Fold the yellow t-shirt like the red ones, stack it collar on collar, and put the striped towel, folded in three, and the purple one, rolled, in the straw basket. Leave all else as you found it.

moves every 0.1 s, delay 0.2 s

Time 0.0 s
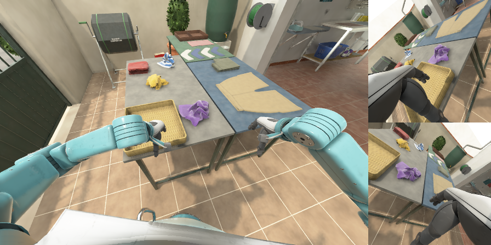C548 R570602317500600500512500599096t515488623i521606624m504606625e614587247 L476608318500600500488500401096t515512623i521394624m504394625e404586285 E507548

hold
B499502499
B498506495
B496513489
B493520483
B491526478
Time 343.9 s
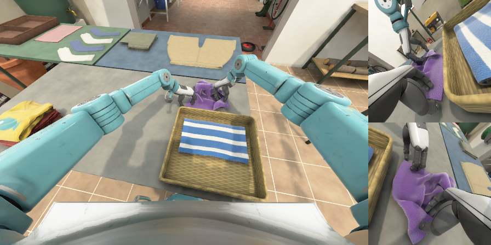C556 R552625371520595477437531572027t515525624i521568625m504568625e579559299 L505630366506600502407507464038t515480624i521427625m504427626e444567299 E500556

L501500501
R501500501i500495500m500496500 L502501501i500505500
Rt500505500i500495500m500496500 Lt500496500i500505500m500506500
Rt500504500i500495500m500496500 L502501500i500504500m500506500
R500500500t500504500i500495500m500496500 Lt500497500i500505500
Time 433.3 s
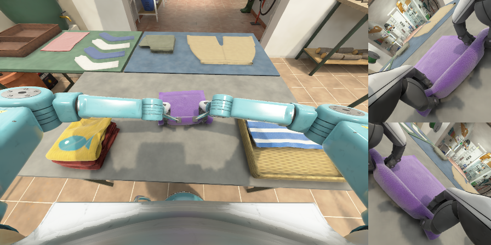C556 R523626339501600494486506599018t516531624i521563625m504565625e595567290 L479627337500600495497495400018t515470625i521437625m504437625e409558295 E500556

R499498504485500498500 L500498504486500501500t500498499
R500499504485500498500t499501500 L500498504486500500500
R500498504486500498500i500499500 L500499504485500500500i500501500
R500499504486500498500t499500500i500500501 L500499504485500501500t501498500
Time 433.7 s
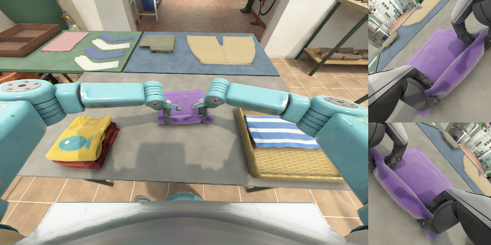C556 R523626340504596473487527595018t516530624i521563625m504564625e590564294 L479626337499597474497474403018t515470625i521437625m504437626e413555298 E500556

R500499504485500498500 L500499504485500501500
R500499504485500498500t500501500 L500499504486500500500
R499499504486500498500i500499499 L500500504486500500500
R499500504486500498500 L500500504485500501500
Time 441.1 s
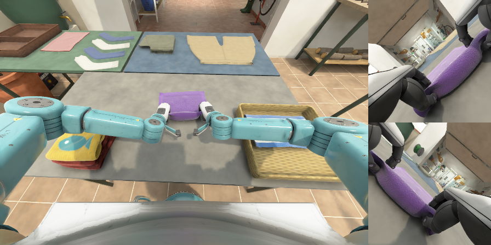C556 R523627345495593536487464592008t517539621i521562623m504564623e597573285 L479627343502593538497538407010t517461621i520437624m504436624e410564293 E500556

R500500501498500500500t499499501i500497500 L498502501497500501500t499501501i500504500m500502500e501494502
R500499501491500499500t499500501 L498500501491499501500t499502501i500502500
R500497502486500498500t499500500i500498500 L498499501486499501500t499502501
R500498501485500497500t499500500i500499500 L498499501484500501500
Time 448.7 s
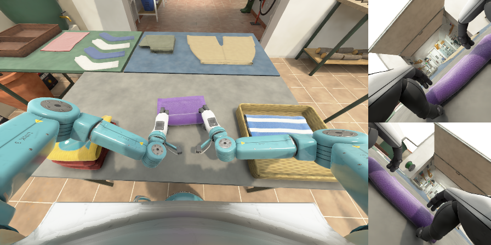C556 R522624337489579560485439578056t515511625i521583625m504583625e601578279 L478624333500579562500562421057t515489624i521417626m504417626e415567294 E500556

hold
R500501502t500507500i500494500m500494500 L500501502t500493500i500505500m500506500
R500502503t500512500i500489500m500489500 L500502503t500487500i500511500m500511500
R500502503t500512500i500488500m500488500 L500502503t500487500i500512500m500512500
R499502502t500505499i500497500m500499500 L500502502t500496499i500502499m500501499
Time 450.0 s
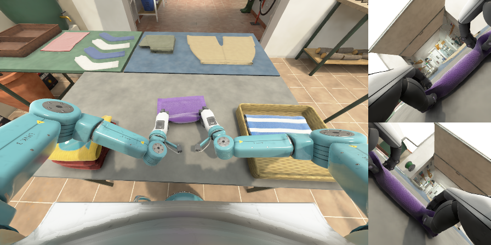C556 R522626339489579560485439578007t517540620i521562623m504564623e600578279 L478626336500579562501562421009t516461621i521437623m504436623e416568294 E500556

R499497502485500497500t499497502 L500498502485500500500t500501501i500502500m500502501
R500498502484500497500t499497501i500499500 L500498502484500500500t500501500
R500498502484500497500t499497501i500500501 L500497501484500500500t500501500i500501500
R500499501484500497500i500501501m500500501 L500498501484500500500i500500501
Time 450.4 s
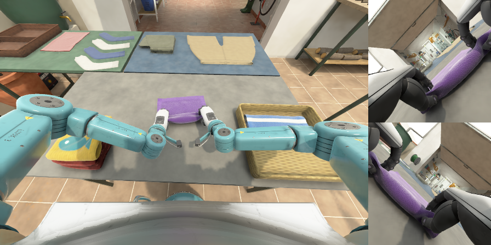C556 R522625340492588546484453587011t517536623i521562624m504564624e600574282 L478626336500588547501547412014t516466623i521438624m504437625e413564295 E500556

R499499501484500497500t499498501 L500498502484500500500t500501501m500500501
R499499502484500497500 L500498502484500500500i500499500m500499500
R500499502484500497500e494483512 L500498502485500500500e498484504
R500499502484500498500 L500499501484500500500m500501500
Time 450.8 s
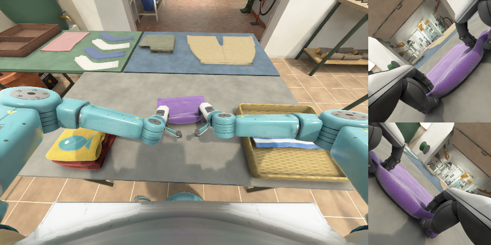C556 R522625339496597525482475595015t516533624i521563625m504564625e599568287 L478625336499597525501525403016t516468624i521437625m504437625e411559296 E500556

R500500502484500498500 L500499501484500500500m500501500
R500500502484500497500 L500499502484500500500i500501501
R500500502484500497500 L499499502484500500500
R500500501484500497500 L500499502484500499500
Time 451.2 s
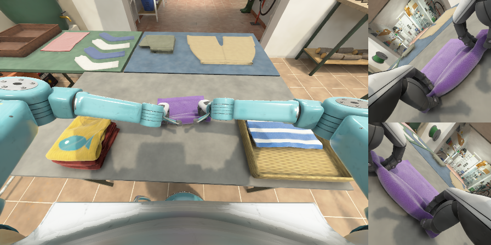C556 R522624339499600502482498598015t515532624i521563625m504563625e596562291 L478625335499600503501503400017t515469624i521436625m504437625e410553297 E500556

R500500501485500497500 L500500501484500499500t500499500
R500500502485501497500 L500500501484500500500e507492504
R500501502484501497500 L500500501485500500500
R500501502484500497500 L500500501485500500500
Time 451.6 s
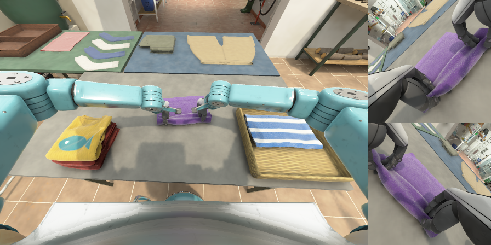C556 R522624339504598479482521596015t515532624i521562625m504563625e592558295 L478624335500598479500479402018t515469625i521437626m504437625e411550298 E500556

R500501502485500497500 L500501501484500500500
R500501501485500497500 L499501501484500500500
R500501501484500497500e478496508 L500502501484500500500
R500501501484500497500 L500502501484500500500
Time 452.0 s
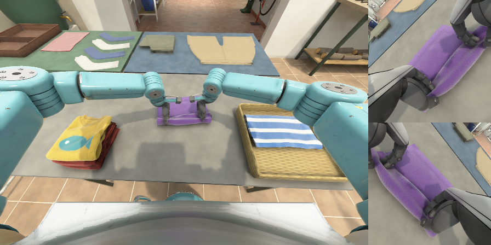C556 R522624339508590458484543589015t515532624i521562625m504563625e585557298 L479624335500591458500458409018t515470625i521437626m504438625e415549300 E500556

R500502501485500497500 L500502501484500500500
R500502501485500497500 L499502500484500500500
R500502501485500497500 L499502500484500501500
R500503501485500497500t500496500i500504500m500502500 L499502501485500501500
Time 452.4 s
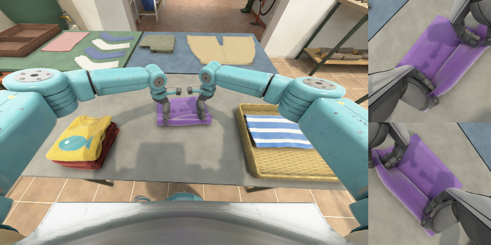C556 R522624339511578438485563577015t515532624i521562625m504563625e575556301 L478624335501578438500438422018t515470625i521437626m504438625e421551301 E500556

R500504501486500497500t500492500i500509500m500507500 L500502501486500500500
R500504501487500497500i500511500m500509500 L500502500487500500500t500505500i500495500m500494501
R501503499490500497500i500510501m500509501 L500502500490500500500t500507500i500491500m500490501
R501502498495500498500i500509501m500509501 Li500490500m499489501
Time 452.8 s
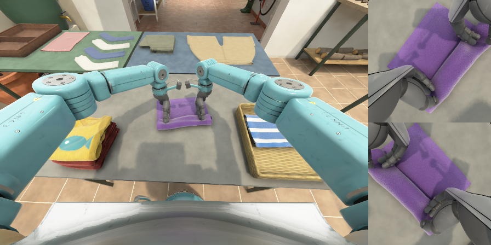C556 R522624339514563423488578561022t515528624i521565624m504565624e560557302 L478624334501563422500422437016t516469625i521438625m504438625e431554303 E500556

R501503498m500508502 Li500492500m499490501
Ri501507501 Li500493500m499491501
Lm500491502
R501505500t500498500i501508501m499508502 Lt500502500i501492501m500490502
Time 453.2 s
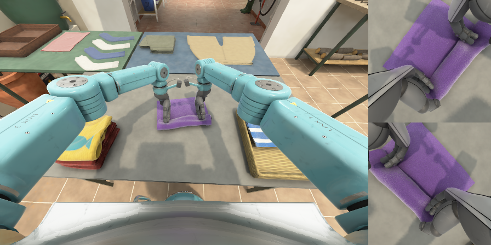C556 R522623339515557419489582556029t515525624i521570625m504569624e547557302 L479624334500558418500418442028t515475625i521432625m504433624e437556303 E500556

R501503502504500500500 L499501503505499501500i501491501m500489502
R501501503510500501500i500509502m499509503 L499499505511499501500t500502500m500488502
R502499504514501502500 L499498506515500500500e473487500
R501499505516501503500 L499497506517500500500
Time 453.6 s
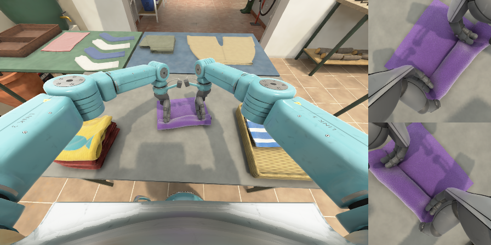C556 R522623339515561422489580560032t515523624i521570625m504570624e550557302 L479623335500561421501421439032t515477624i521429625m504430624e436555303 E500556

R501498505517500503500 L498497505517500500500i500495501
R501498505518500504500e535494498 L498497504518499500500m500495502
R500499505517501504500i500504500e529494497 L499499505517499499500i500498501
R499502506514501503500i500502500m500502500 L500502506515500499500i500500501m500498501
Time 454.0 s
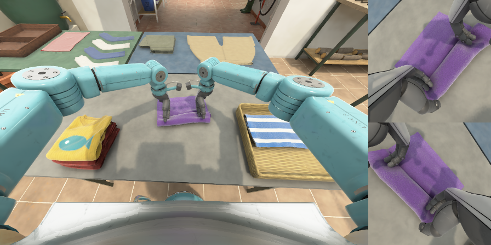C556 R522622341512577438486563576037t515523624i521575626m504575626e569556302 L478622337500578437501437422038t515477624i521424625m504424625e425550303 E500556

R499505507513500503500i500501500m500500499 L500504507513500500500i500501501m499500501
R500507507512500502500i500500499m500499499 L499505507512500500500i500502500m499501500
R500506508511500502500i500499500m500499500 L499505508511500500500i500502500m499501500
R499504509508500502500m500499500 L499504509508500500500
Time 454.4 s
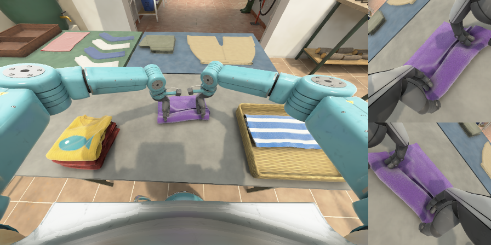C556 R522623344508589455484546587037t515523624i521575626m504575626e578554301 L478623340500589455501455411037t515478624i521426626m504425626e419548301 E500556

R499502510505500501500i501501500 L498502511505500499500i501500500m500500501
R500502511504500501500i501501500m500500501 L498502511504500499500m500499501
R499501511504500501500 L498501511504500500500
R499501511504500501500i500502500 L499501511504500500500
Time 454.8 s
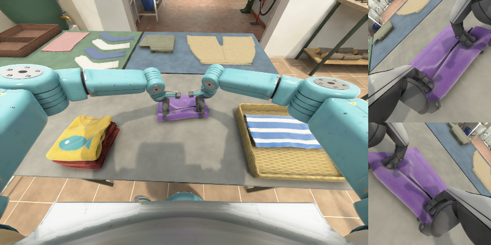C556 R521624348507593464483536592034t515523624i521571625m504572625e580555300 L477624344500593464500464407034t515478624i521429626m504428626e418548301 E500556

R499501512504500500500 L499501512505500500500i500498500
R499502512504500500500 L499502512504500500500m500498500
R499502512504500501500 L499502512504500500500
R499502512504500501500 L499501512504500500500i500498500
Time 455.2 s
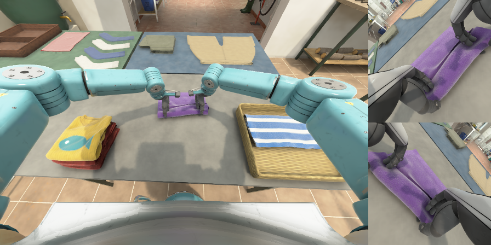C556 R521624353506595469483531593033t515523624i521571625m504571626e579555300 L477624349500595470501470405033t515478625i521429625m504429626e418549301 E500556

R499501511503500501500i500503501m500502500 L499501510503500499500
R499501506 L500501506502500499500i500497501
hold
hold
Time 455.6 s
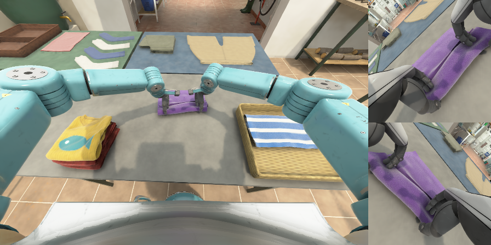C556 R520625357505596474482527595033t515523624i521571625m504571625e578556301 L476625353500597474501474403034t515477625i521429625m504429625e419549301 E500556

Li500498500m500498501
hold
R500501497 L501501497e499496500
R501501493 L501501493
R501502489 L502502488
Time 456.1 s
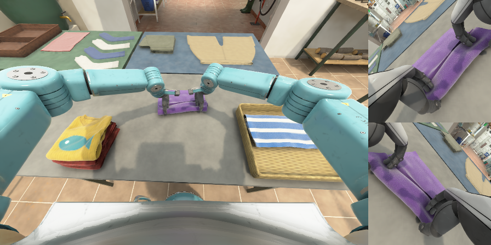C556 R520625357505596474482527595034t515523624i521572625m504572625e578556301 L476625353500597475501475403034t515477625i521429625m504428625e419549301 E500556

R501502486 L502502486
R501502485500500500500i500499500m500499500 L502502485
R502502485e510498498 L501501485i500501500
R502502485e510497498 L502502484m500501500
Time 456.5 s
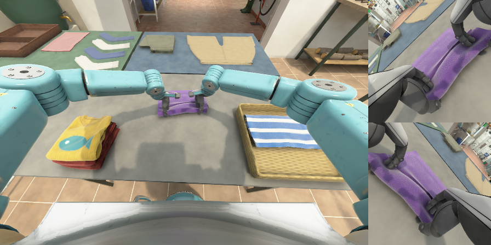C556 R521625354505597474482526595035t515523624i521573626m504573625e581556300 L477625350500597475501475403036t515477625i521427626m504427626e418548301 E500556

R502502485m500499500 L502502484i500502500
R501502485m500499500 L502502485
R501502485i500499499 L502502485m500501500
R502502485m500499500 L502502484i500501500
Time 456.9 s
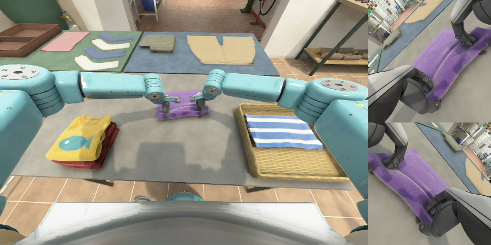C556 R521625348505597475482526595034t515523624i521572626m504572625e585555299 L478625344500597475501475403035t515477624i521427626m504428626e415548300 E500556

R502502485500500500500m500499500 L502501484i500501500
R502499487501500500500m500499500 L501499487500500500500
R501495489503501501500 L501496490502500500500e496495499
R501491493505500501500i500500501 L501492493505500500500e495493499
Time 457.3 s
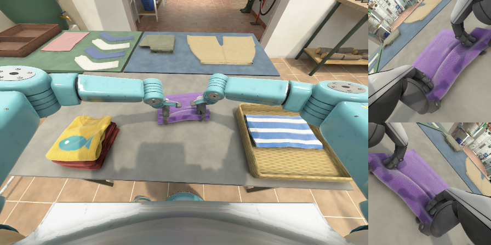C556 R522625342505597475482525595033t515523624i521571625m504571625e588556297 L478625338500597475501475403034t515477624i521429625m504429625e413548299 E500556

R501489496507500501500 L501488495508500499500e495492499
R500487498510500502500 L500487497510500499500e494495498
R500487499512500502500m500501500 L500487498512500500500
R500489499512500502500 L500489499511500500500
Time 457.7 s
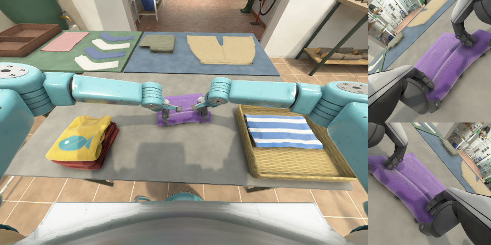C556 R522622339503598482482518597033t515523624i521571625m504571625e592555296 L479622335500598482501482402034t515477624i521429625m504429626e412546299 E500556

R500492499510500502500 L500491500510500500500
R499495499 L500495500
L500498500502500500500
R500500501500500500500
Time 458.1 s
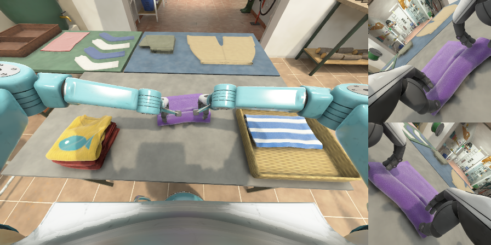C556 R522617339500600499482501598033t515523624i521571626m504572625e596555294 L478617335500600498501498400034t515477624i521429625m504429626e409545298 E500556

hold
R500500500
R500500501 L500500501
R500500504 L499500504
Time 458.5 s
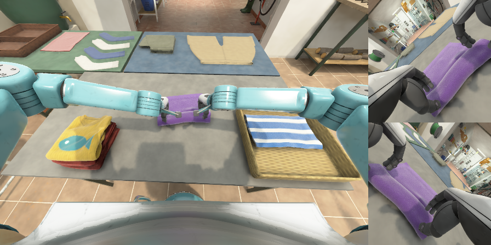C556 R522616340500600500482500598033t515523624i521571626m504572625e596555294 L478616335500600500501500400034t515477624i521429625m504429626e409545298 E500556

R499500510 L498500509
R498500516e493496505 L497500515500499500500
R497500522500501500500e490495506 L496500520
R497499528e487497507 L495500525500499500500
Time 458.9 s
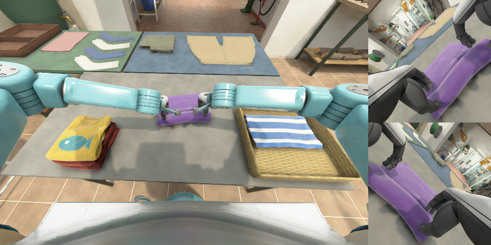C556 R522616342500600500482500598033t515523624i521571626m504572625e595555294 L478616338500600500501500400034t515477624i521429625m504429626e409545298 E500556

R497499531e485499507 L494499528
R497500533501501500500e484499508 L494499529500499500500
R497500533501502500500e482499508 L494499529
R497501532e481500507 L494501529500499500500
